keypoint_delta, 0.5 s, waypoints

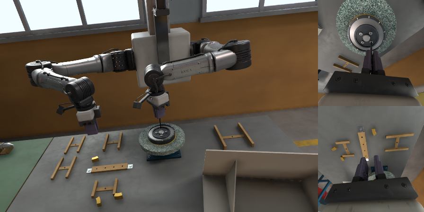R -301 447 641, 0 100 0, -14 0 99, 19. L -37 446 715, 4 100 2, -55 0 84, 5. Base. Camera 627, -4 49 87, 100 9 0

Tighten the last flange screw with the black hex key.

R500500500 L502491499487500488499501518 B500500500
